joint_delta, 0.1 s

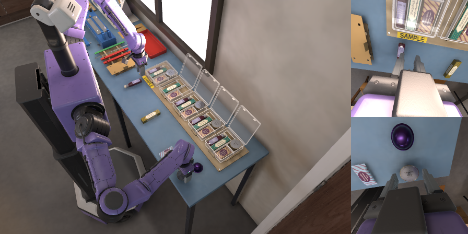R joints 123 96 40 123 -75 -93 45, 369 -401 44, 0 0 -100, 21 -98 0, 67. L joints 148 40 20 134 -54 -56 86, 368 219 109, 0 0 -100, 21 -98 0, 28. Torso joints 739. Base. Camera 164 -866 1186, 20 55 -81, 93 -36 -1

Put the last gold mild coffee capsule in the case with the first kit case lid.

R494490487492484528491500 B500500500
